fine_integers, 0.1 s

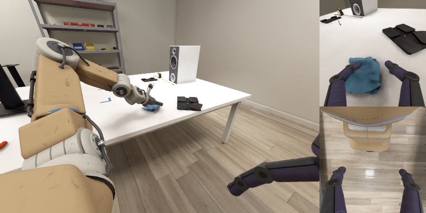R 316 44 187, -16 0 -99, 0 100 0, 126, tips 0 -74 146, 0 74 147. L 460 680 44, 69 50 -52, 56 -83 -5, 57, tips 0 38 147, 0 -36 147. Camera 178 84 361, 41 79 -46, 89 -46 0
31627,4372,18659,17,-29759,-2,12610,0,-7437,14612,0,7362,14675,46043,68043,4433,-23886,-6955,-13084,5710,0,3789,14657,0,-3581,14670

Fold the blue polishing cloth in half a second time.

31622,4354,18658,15,-29760,-7,12610,0,-7436,14613,0,7360,14675,44439,68218,8016,-23591,-8401,-12969,7953,0,4844,14630,0,-4851,14637
